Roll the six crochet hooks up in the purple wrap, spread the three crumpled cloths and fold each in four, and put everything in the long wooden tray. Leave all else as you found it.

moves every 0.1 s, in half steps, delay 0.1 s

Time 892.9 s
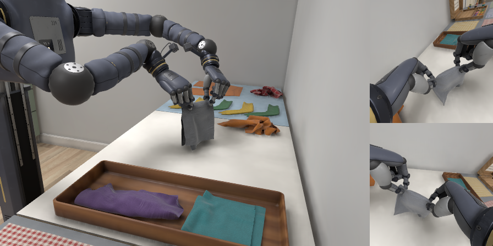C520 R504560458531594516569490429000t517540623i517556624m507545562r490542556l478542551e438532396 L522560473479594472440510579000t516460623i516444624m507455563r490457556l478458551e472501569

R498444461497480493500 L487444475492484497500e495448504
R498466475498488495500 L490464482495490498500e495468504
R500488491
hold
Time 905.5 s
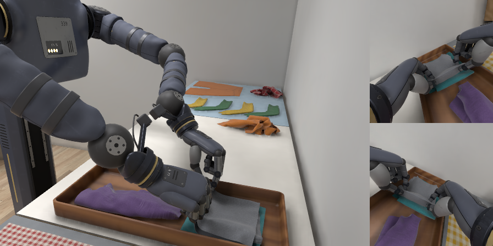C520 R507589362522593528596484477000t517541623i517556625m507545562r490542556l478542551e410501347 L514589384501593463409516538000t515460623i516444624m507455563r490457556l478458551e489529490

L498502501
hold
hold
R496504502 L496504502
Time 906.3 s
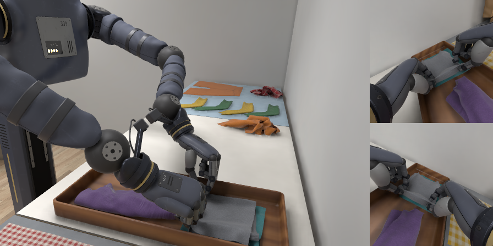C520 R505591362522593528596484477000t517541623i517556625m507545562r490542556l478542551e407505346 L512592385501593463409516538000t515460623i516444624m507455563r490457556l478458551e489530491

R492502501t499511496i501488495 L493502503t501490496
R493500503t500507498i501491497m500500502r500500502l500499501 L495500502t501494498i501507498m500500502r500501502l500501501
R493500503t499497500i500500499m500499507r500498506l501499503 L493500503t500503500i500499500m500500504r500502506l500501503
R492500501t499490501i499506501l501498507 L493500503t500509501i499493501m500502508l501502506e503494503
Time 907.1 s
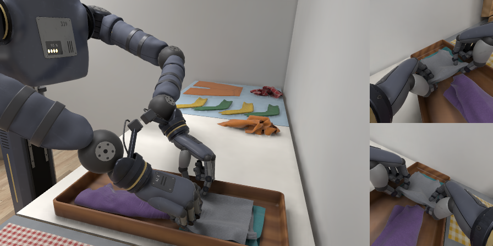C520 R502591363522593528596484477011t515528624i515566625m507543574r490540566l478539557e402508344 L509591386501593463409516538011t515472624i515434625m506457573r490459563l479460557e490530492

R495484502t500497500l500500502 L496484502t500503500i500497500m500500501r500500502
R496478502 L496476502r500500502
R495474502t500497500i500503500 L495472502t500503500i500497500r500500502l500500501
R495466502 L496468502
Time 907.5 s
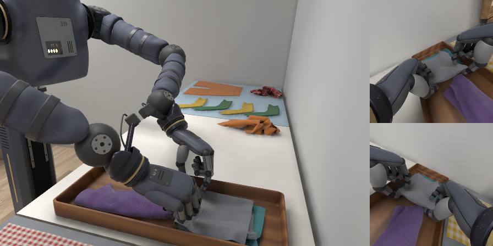C520 R501587363522593528596484477015t515525624i516568625m506544574r490540566l478539559e400505343 L509587386501593463409516537015t515474624i516432625m506456574r490459565l478460559e491528493

R496462502t500497500i499504500l501500501 L496462500t500503500i499497500
R496456502 L495456502e511472504
R495454502e485474496 L495454502e511470504
R496468502e489488496 L498470501i500499500
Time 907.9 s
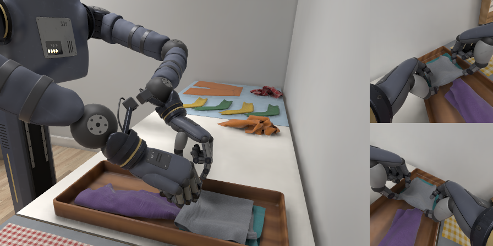C520 R501578363522593528596484477020t515523624i515571625m506544574r490540566l479539560e397499342 L507578387501593463409516537019t515477624i515429625m506456574r490459566l478461559e493523494

L500488500
hold
hold
hold
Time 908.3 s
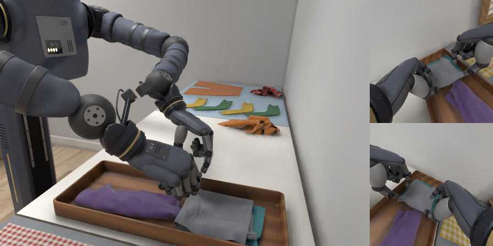C520 R500577363522593528596484477020t515523624i515572625m506544574r490540566l479539560e397499342 L508577387501593463409516538020t515477624i515429625m506456574r490459566l478461559e493522494

hold
B500500505
B500500520
R502500504 B500500538
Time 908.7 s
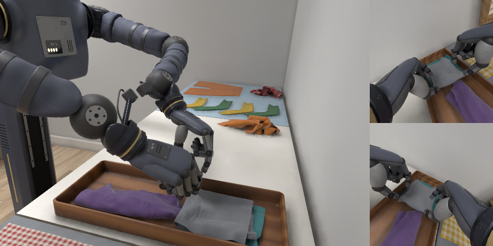C520 R503576366522593529596484479020t515523624i515572625m506544574r490540566l479539560e400499342 L509577389502593463408516536020t515477624i515429625m506456574r490459566l478461559e492522496

L504500505 B500500548
B500500546
B500500534
B500500516
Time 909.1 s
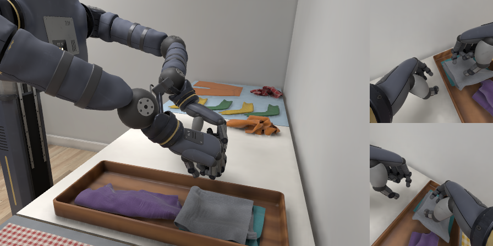C520 R517576385517594531598484492020t515523624i515572625m506544574r490540566l479539560e418499346 L521577408506593463404515523020t515477624i515429625m506456574r490459566l478461559e489522511

R497500493 L495500493
hold
hold
hold
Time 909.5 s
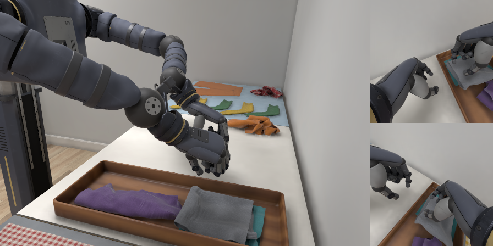C520 R517577384517593531598484492020t515523624i515572625m506544574r490540566l479539560e418499346 L520577408506593464404516523020t515477624i515429625m506456574r490459566l478461559e489522511

hold
R497492532496498502500 L502490539503498501500t500501500
R492486562495496502500t500499500 L503482577507494501500i500499500
R491482574494496501500 L506478593507494501500e513476575
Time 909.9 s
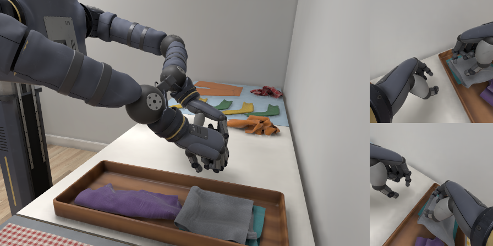C520 R516575392516594529599485495020t515522624i515572625m506544574r490540566l479539560e418501346 L521574419507594467403514521021t515478624i515428625m506456574r490459566l478461559e490521519

R494480575492494501500i500501500 L506482593507494501500e509476575
R494484570493494503500 L507484591509494500500e504478575
R495484568495494502500t500499500 L507488586509494500500t500501500e501476572
R497486567495494502500 L510490587509494500500
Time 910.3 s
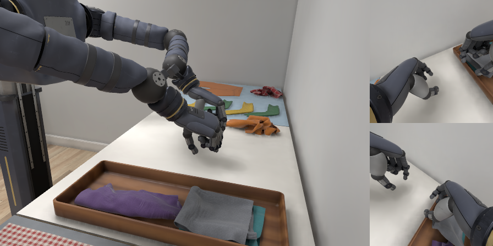C520 R515571408513596525599486500021t515522624i515572625m506544574r490540566l479539560e423501349 L523571439508596472402513517021t515478624i515428625m506456574r490459566l478461559e491515535

R499486568493494503500 L510490587508494503500i500499500
R500488565493496503500e539492529 L512492587508494503500
R502490565495496502500t500499500i500501500e540492531 L513494584509494500500t500501500
R503494562495494502500e538492531 L515496583509494500500
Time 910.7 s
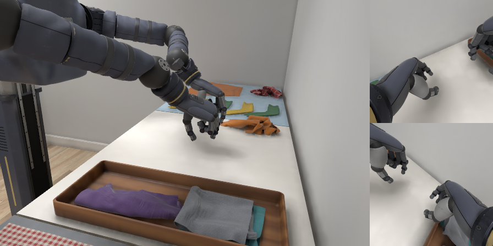C520 R515569422510597520599489504022t515521624i515573625m506544574r490540566l479539560e431500355 L525569458509597479402512513023t515479624i515427625m506456574r490459566l478461559e489512550

R506494559494494501500e539492535 L516498582507494501500
R508496558494492501500 L516500582507494501500
R510494557494490501500 L517502580505492502500
R512496556496490500500 L517504580505492502500e475490552
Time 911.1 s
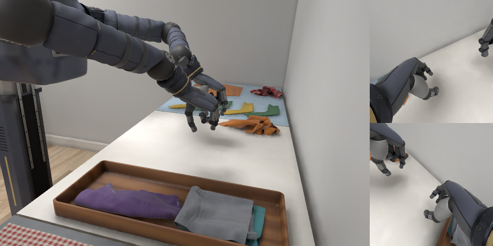C520 R516568433509598517599490510023t514520624i515573625m506544574r490540566l479539560e439498363 L528570474509598483401510509023t515479624i515427625m506456574r490459566l478461559e484510563

R511496554497490499500 L517506580506492504500e474486551
R509498555497490499500 L519508579505492502500e472492550
R511498554495488498500 L519510579505492502500t500501500i499499500e471492548
R513498553495488498500 L519514579505492502500
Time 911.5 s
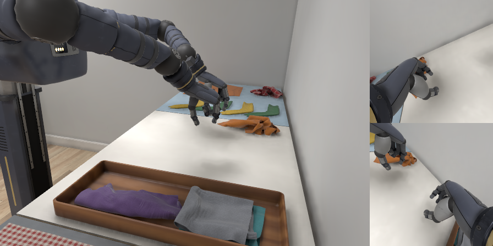C520 R519567446508599514597489520023t514520624i515573625m506544574r490540566l479539560e446498371 L533572494507599488400508503023t515480624i515427625m506456574r490459566l478461559e478508574

R512496552495490498500 L521514578503492503500i500499500
R511498550496490500500 L520518576505492502500
R511498550496488500500t501499500i500501500e522492541 L520518576505492502500
R513498549497488499500e523492542 L520520576505492502500e475496528
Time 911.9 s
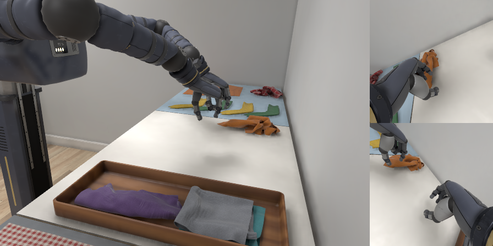C520 R522567458508599511595490528023t515520624i515574625m506544574r490540566l479539560e451497380 L538576511506599492400506497024t515480624i515426625m506456574r490459566l478461559e472508582

R511498545497490499500 L520520570505492502500e479494522
R507498525497494499500 L512512543e488498512
R501502506 Le497498503
hold
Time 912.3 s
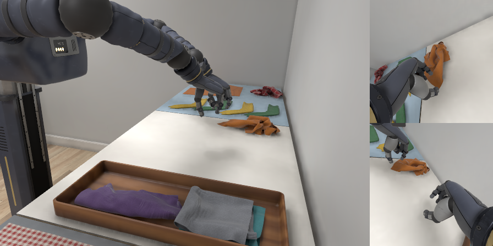C520 R523567462507599510594490532024t515520624i515574625m506544574r490540566l479539560e454496385 L540578519506600493400505494024t515480624i515426625m506456574r490459566l478461559e469507585

R499500498
L500500500
hold
L510508509501494502500
